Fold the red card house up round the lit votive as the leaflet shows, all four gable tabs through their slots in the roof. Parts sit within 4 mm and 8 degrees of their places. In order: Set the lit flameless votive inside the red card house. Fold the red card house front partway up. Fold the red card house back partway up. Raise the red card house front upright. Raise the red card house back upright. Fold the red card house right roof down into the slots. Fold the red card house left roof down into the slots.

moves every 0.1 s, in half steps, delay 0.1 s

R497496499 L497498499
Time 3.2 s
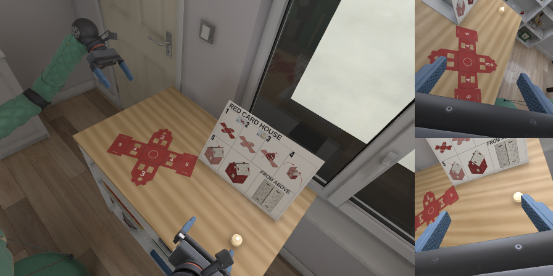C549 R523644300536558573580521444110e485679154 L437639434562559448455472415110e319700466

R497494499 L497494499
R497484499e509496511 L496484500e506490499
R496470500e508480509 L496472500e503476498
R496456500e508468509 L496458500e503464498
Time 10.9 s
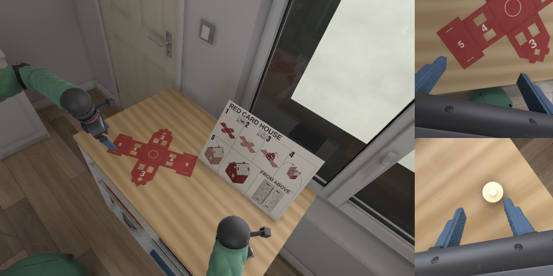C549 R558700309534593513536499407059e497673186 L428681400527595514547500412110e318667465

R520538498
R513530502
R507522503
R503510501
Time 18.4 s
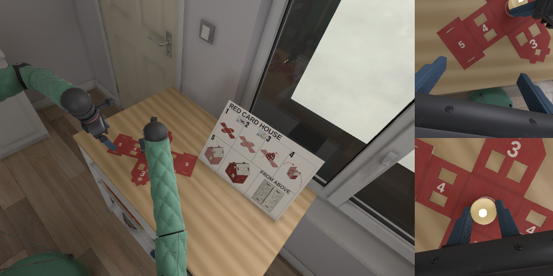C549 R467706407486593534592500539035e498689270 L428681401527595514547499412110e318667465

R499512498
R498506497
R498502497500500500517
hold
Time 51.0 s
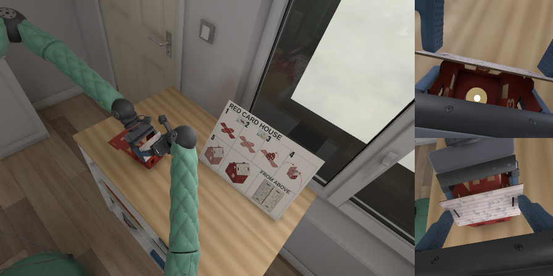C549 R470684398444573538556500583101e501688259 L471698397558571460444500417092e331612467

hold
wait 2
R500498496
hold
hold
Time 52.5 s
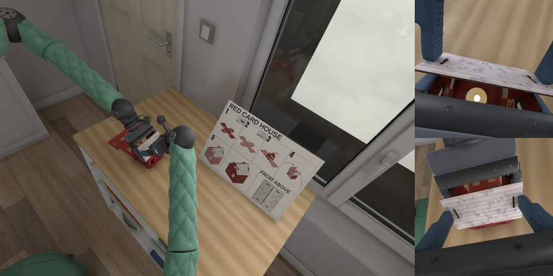C549 R468685399443573538556500583101e501689259 L471698397558571460444500417092e331612467

R496508500
R497508499
R497506499
R497506499
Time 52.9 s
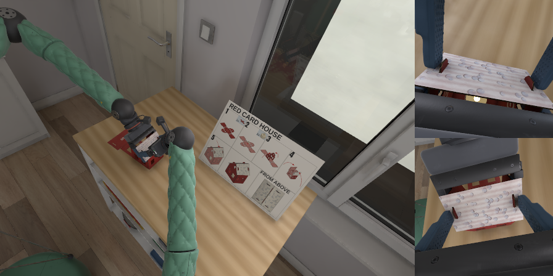C549 R468687399443573539556500583101e500690260 L471698397558571460444500417092e331612467

R499498498
hold
hold
R500498496
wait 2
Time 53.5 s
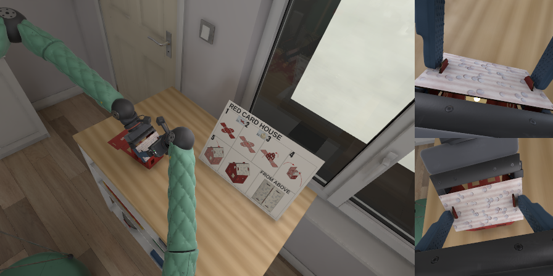C549 R468687399443573539556500583101e500690259 L471698397558571460444500417092e331612467

R508496490 L498498497500500500513
R520496483
R534502475499498498500
R540512469
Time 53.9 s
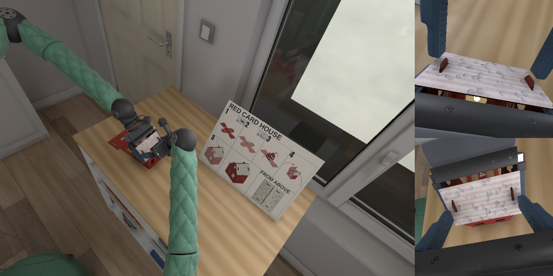C549 R472687396444573538556500583101e501689257 L471698397558571460444500417105e331612467

R533532473 L492496502
R520554483 L480496510
R504566495501500502500 L459496525
R494568501503500505500 L441498538501498502500
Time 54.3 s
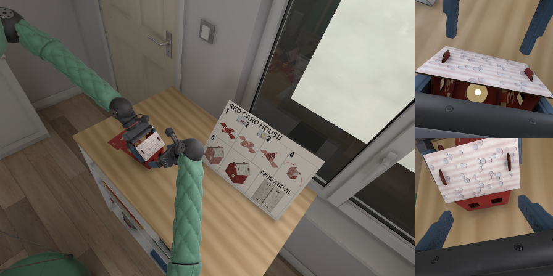C549 R477698393443573538555500583101e500693251 L466698400558571460444500417105e325613468

R483558510 L427502549502498503500e427516511
R474544515504500502500 L421508552506500506500e428514508
R467524519503500501500 L425516550507500508500e438514505
R467514519 L429526545507500512500
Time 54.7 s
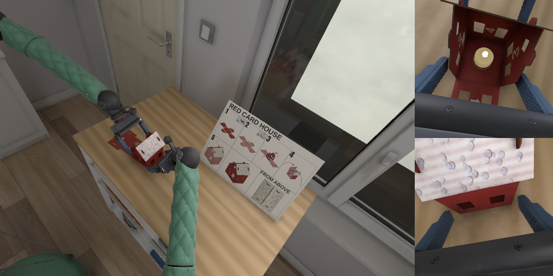C549 R473708395441571539555500583101e497698251 L452699409557573462444500417105e311614469

R474506518 L443530537506500510500
R483502510 L458530527505500509500
R492498502 L477524512
L492516502
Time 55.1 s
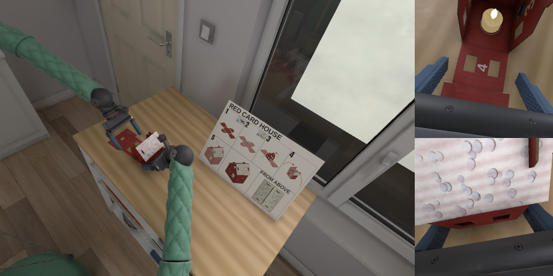C549 R468710399441571539555500583101e495700255 L441706417552578465444500417105e300616469

L498508497
hold
hold
R499496498500500500496
hold
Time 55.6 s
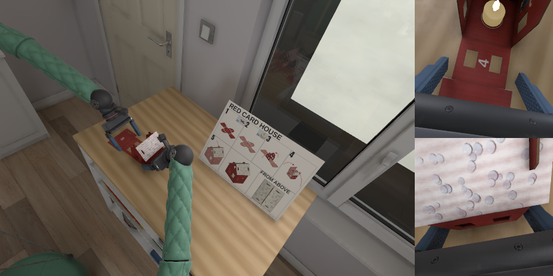C549 R468710399441571539555500583101e495700255 L440708417551578465445500417105e299617470

R499498498
R498498497500500500496
hold
R501496497500500500496
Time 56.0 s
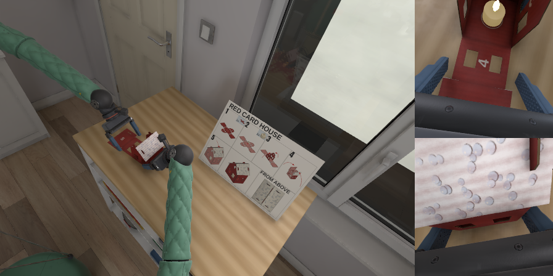C549 R467710399441571539555500583093e495700255 L441708417551578465445500417105e299617470

hold
R499498498500500500496
hold
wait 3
L502504499503502501500
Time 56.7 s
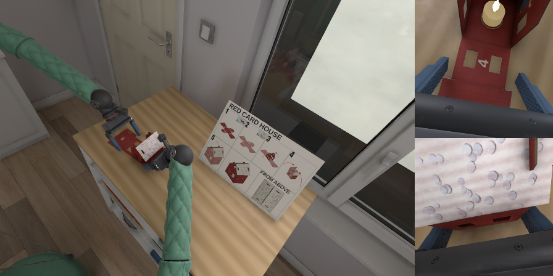C549 R468710399441571539555500583091e495700255 L441708417551578465444500417105e299617470

L502510499503504501500
R501496497501500502500 L500512500
R501496497502500503500 L500510500
L499506498
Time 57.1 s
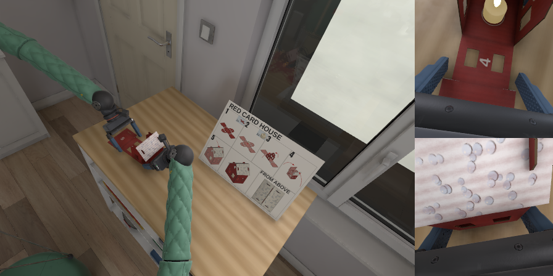C549 R468710399441570539555500583091e495700255 L441710418551579465443500418105e301618470

R499496498503500501500 L498502497
L498500497
R501496497501500502500 L498500497501500502496
hold
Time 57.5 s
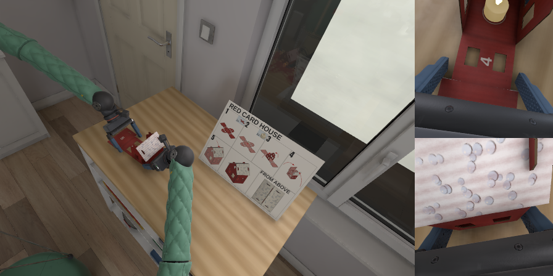C549 R468709399440569540555500583091e495701254 L441711418551579465443500418104e301619470

hold
L500500496500500500496
hold
L498500497500500500496
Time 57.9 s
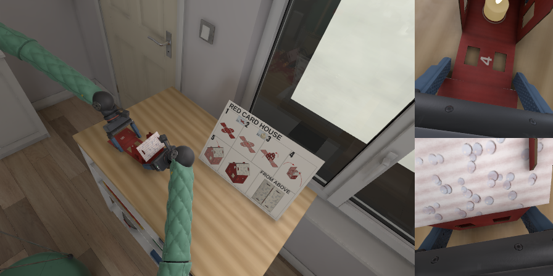C549 R468709399440569540555500583091e495701254 L441711418550579465443500418097e301619470

Le516498500
L499500498500500500496
hold
L500500496501500502496
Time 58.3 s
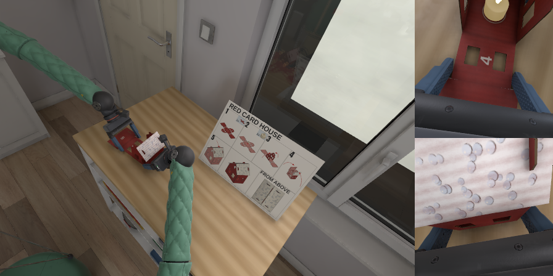C549 R468709399440569540556500583091e495701254 L441711418551579465443500418090e301617470

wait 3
L500500496500500500496
hold
hold
R498498497499500498500 L500496496511500514500
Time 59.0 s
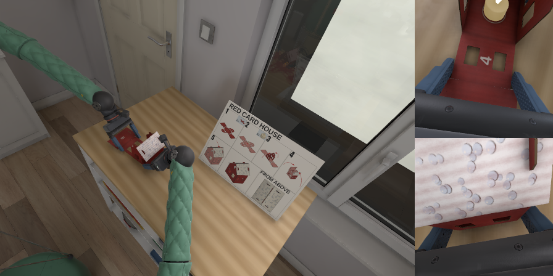C549 R468709399440569540556500583091e495701254 L441711418550579465443500418089e301617470

L502488496520502525500
R501498497499500498500 L508476493519502524500
R499500498499500498500 L508468490513502518500
L512460488
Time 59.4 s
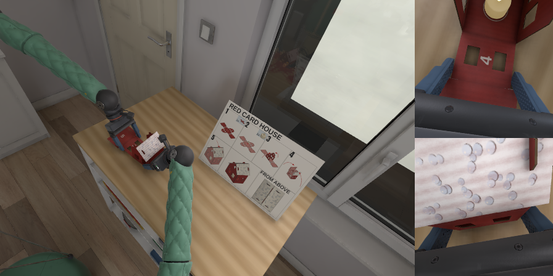C549 R468710399441571540556500583091e495700254 L441708417537589474443500418089e310610469

L516460484
L519466482
L519474482502500499511
L513484487
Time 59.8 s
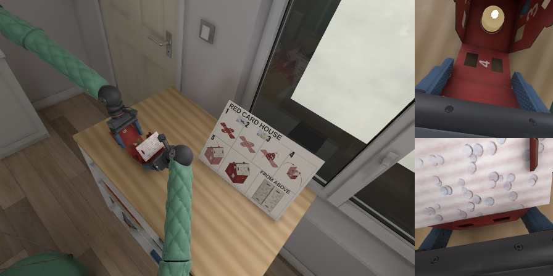C549 R468710399442572540556499583091e495700254 L445701415535591476444500417091e315604467

L507492491
L501496497499502498500
L496496500
L482496509497500495500e479510503
